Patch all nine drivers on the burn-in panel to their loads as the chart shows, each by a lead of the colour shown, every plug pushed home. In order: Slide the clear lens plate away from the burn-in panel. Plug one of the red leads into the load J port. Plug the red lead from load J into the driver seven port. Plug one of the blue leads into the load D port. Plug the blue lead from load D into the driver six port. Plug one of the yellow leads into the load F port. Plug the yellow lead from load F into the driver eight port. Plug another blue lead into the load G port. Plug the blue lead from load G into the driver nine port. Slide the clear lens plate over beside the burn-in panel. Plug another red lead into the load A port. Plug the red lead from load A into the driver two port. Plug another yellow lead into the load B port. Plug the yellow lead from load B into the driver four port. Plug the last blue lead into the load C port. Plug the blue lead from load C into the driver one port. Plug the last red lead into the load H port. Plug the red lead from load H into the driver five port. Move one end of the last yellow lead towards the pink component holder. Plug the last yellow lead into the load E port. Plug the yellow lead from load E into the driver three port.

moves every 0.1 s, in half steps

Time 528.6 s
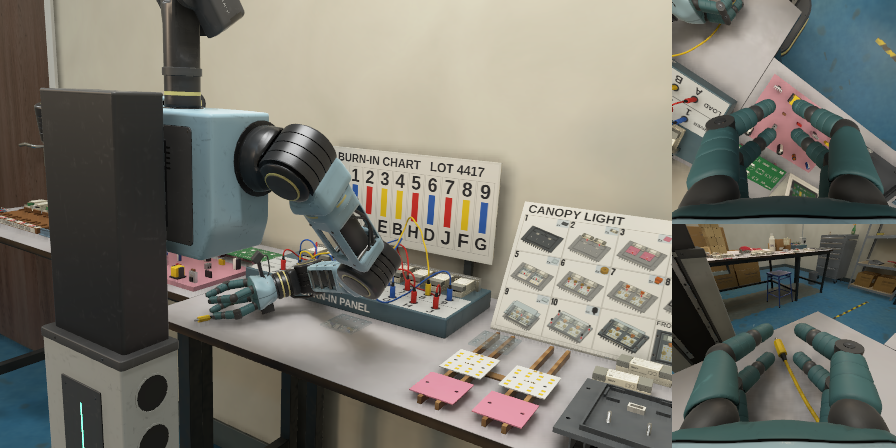C512 R437616567408522469468500595021t519482631i519519631m481518631r481481631e517577518 L409565628500598479400500501016t519516631i519484631m481483631r481516631e343521603

R494524495t500505500i500494500m500494500r500505500
hold
Rt500505500i500494500m500494500r500505500
Rt500506500i500494500m500493500r500506500
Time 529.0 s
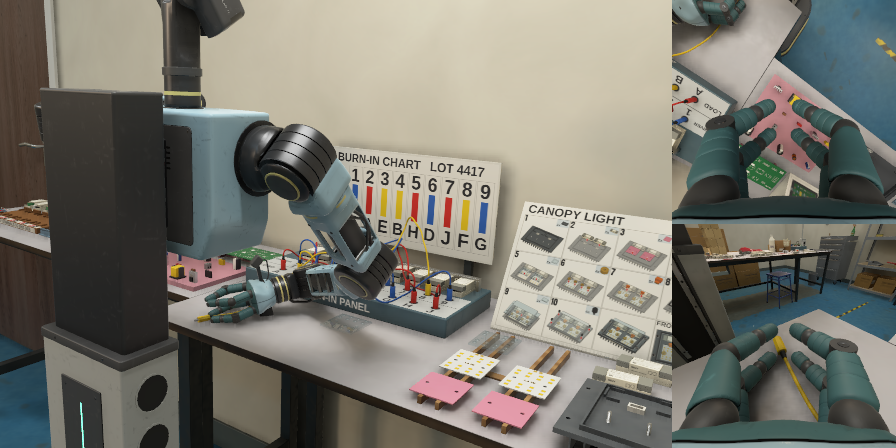C512 R437617567407522469468500595010t519487631i519513631m481516632r481483632e515577519 L409565628500598479400500501016t519516631i519484631m481483631r481516631e343521603

Rt500505500i500494500m500492499r500507500
Rt500506500i500494500m500491499r500507499
Rt500506500i500494500m500490499r500508499
Rr500509499
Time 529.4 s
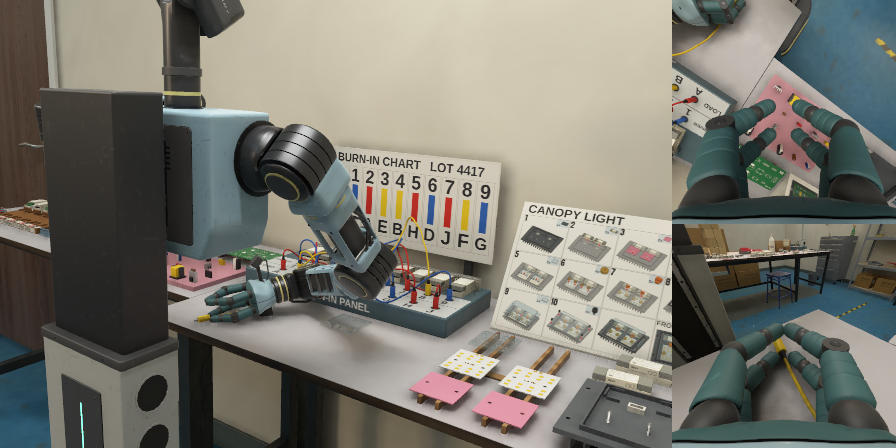C512 R437617567407521469468500595000t519494632i519507632m481512633r481487632e515577519 L409565628500598479400500501016t519516631i519484631m481483631r481516631e343521603

Rm500492498
R499500494t500503499i500496498m500493497r500505498
R499490494500500497500t500505497i500492496m500489495r500507496
R504470501502500494500t500509496i500486494m500483493r500513494
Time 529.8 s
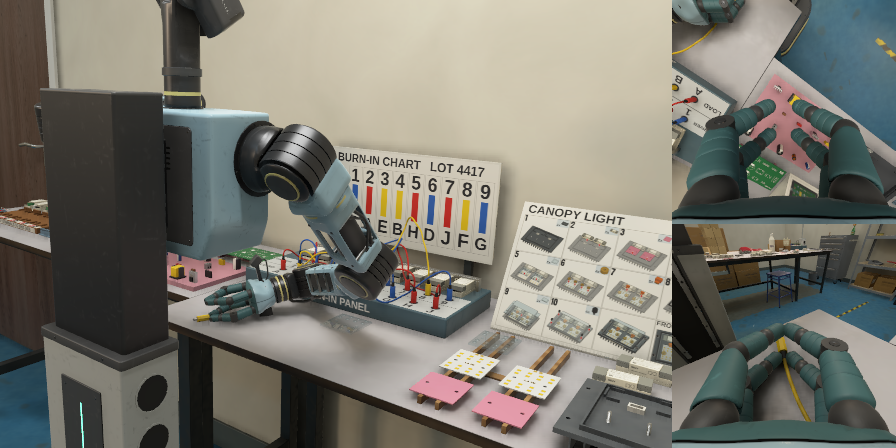C512 R437617567407522469468500595000t519494632i519507632m481509632r481490632e516577518 L409565628500598478400500501016t519516631i519484631m481483631r481516631e343521603

R515444511504500488500t500518490i500474484m500472484r500525485
R534418527508500479500t500525484i500464473m500463473r500536475
R553398543510500470500t500525484i500463472m500462472r500537474
R569388555513500462500e559412538
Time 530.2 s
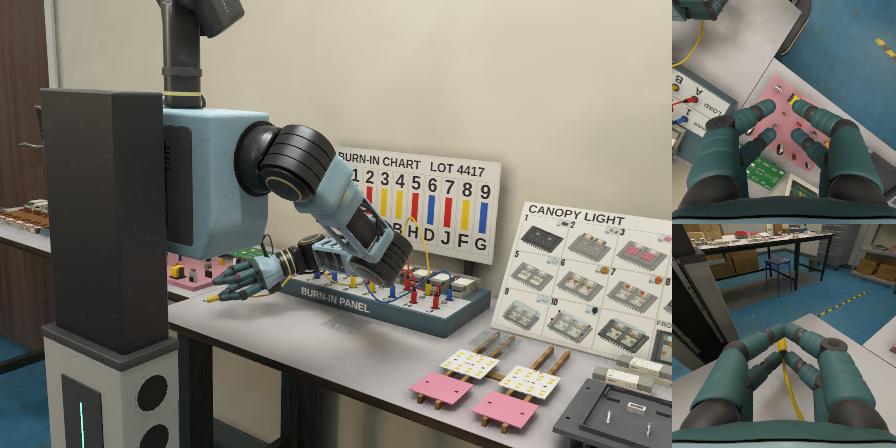C512 R442605572411535471469500595000t519496631i519506632m481507632r481491631e522572520 L409565628500598479400500501016t519516631i519484631m481483631r481516631e343521603

R576382562515500456500
R579388568518498451500
R580400570520496448500
R582422574526492444500
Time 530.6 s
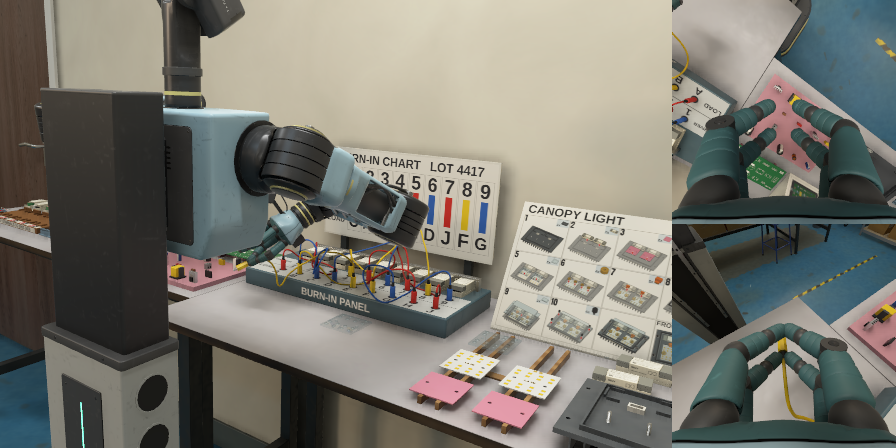C512 R453590582422556474468500595000t519496631i519506632m481507632r481491631e530555527 L409565628500598478400500501016t519516631i519484631m481483631r481516631e343521603

R582444577529490440500
R583460580533486435500e482398556
R584470581534484433500e474404550
R586476582533484430500e466408547
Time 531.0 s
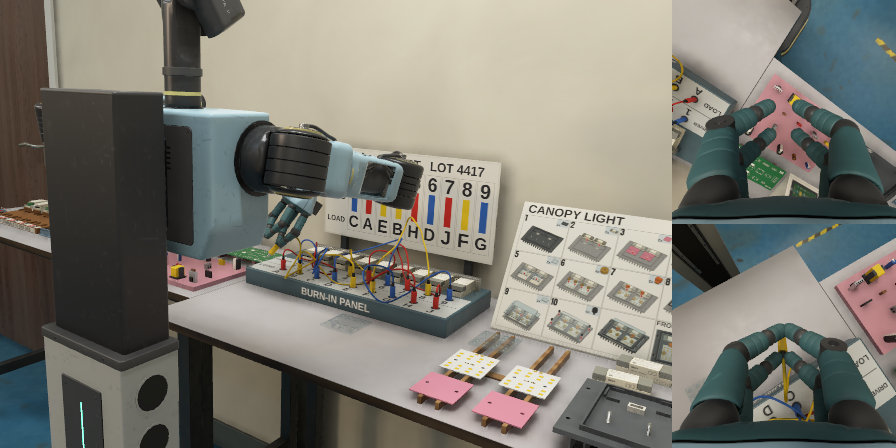C512 R469582597451585482460496592000t519496631i519506632m481507632r481491631e528540535 L409565628500598479400500501016t519516631i519484631m481483631r481516631e343521603

R588478583533484430500e459418542
R589480585536484430500e459426537
R589482585536484430500
R589486582535484431500
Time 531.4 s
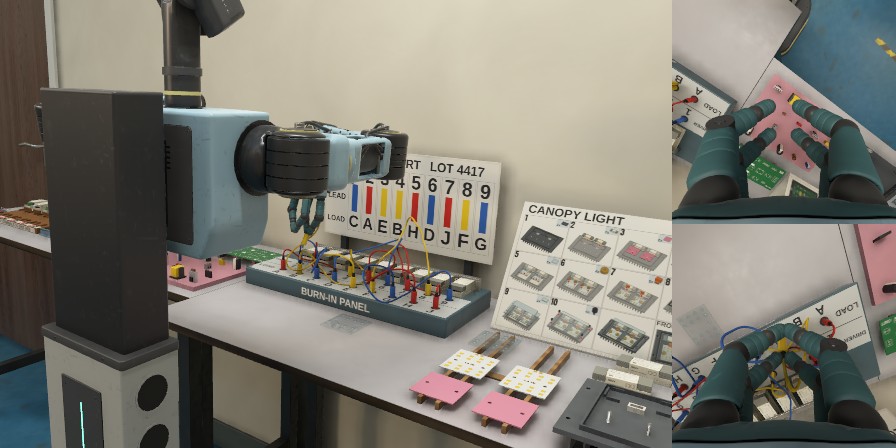C512 R484580611487599496451497587000t519496631i519506632m481507632r481491631e522527541 L409565628500598479400500501016t519516631i519484631m481483631r481516631e343521603

R584494578533484435500
R572514567526486447500
R557536554521490461500
R539548535
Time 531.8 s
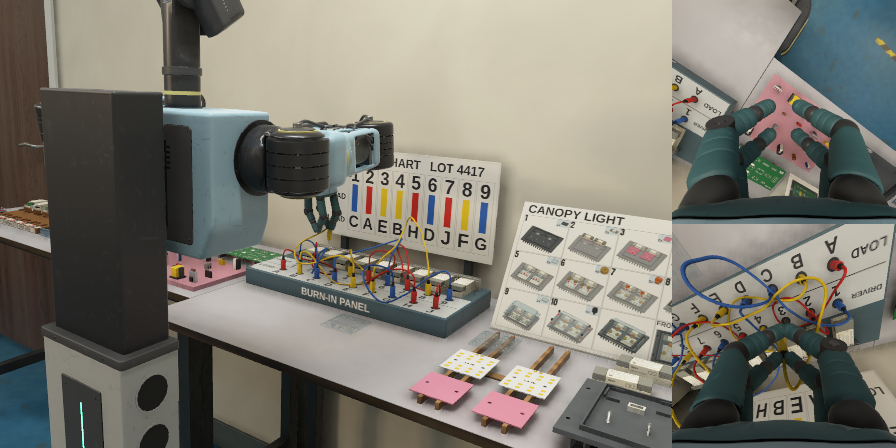C512 R495582622514599510444500583000t519496631i519506632m481507632r481491631e516524545 L409565628500598479400500501016t519516631i519484631m481483631r481516631e343521603

R524548522
R510534510504498495500
hold
hold
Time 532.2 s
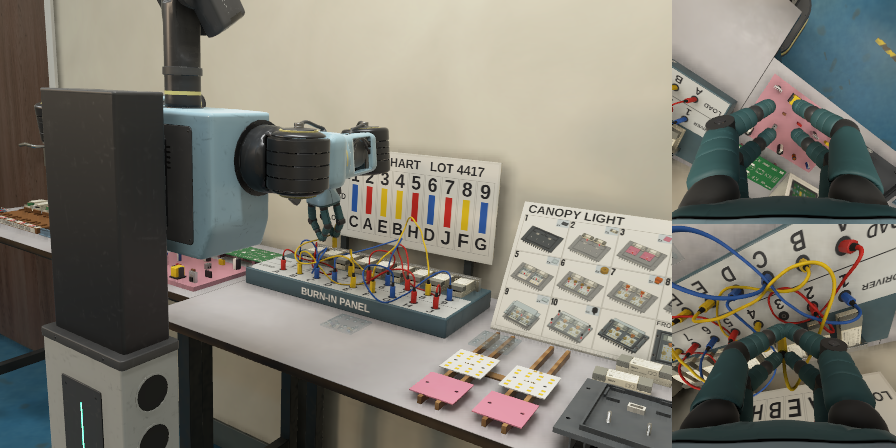C512 R498587624517598512444500583000t519496631i519506632m481507632r481491631e514527546 L409565628500598479400500501016t519516631i519484631m481483631r481516631e343521603

hold
hold
R502500497
R497500493
R491500489502500501500
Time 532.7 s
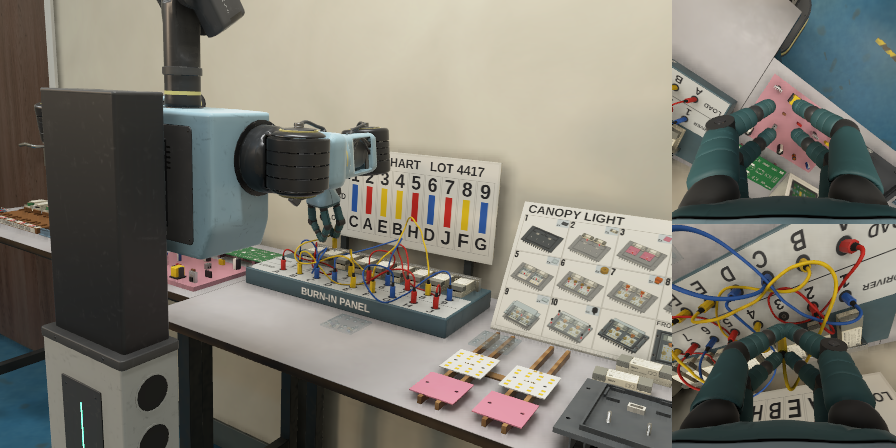C512 R497587624517598512444500583000t519496631i519506632m481507632r481491631e514527545 L409565628500598478400500501016t519516631i519484631m481483631r481516631e343521603

R480502480505500504500
R467504474508500506500e525496489
R466512473508500506500
R475522477508500506500
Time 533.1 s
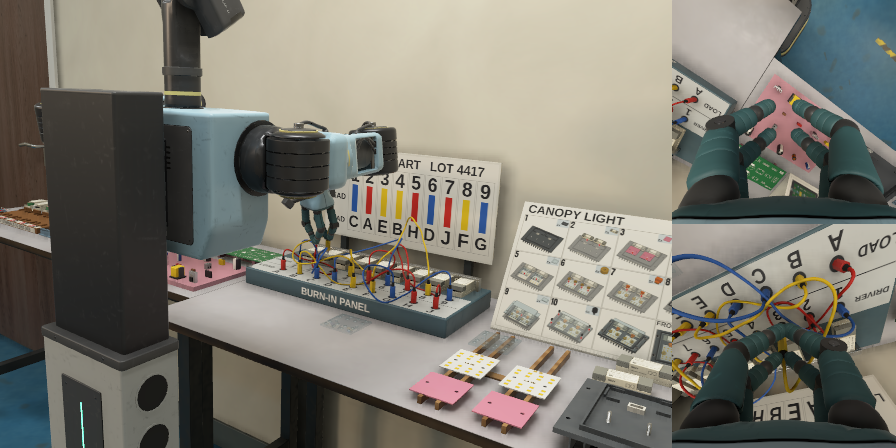C512 R493589621515598516444495582000t519496631i519506632m481507632r481491631e518526544 L409565628500598478400500501016t519516631i519484631m481483631r481516631e343521603

R490536490
R510550503503500502500
R522552511
R525546513
